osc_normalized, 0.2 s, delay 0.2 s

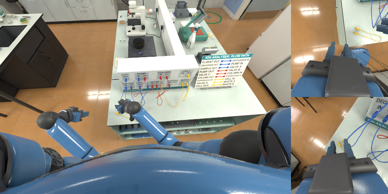R 449 157 970, 47 53 -70, 67 -73 -10, 28. L 382 360 1026, 48 -15 -87, -30 -95 0, 30. Base. Camera 96 -5 1670, 50 -4 -87, -8 -100 0

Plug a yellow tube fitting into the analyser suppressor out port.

[0.007, 0.046, -0.249, -0.026, -0.036, 0.015, 0.40, 0.000, 0.000, 0.000, 0.000, 0.000, 0.000, 0.37, 0.000, 0.000, 0.000]
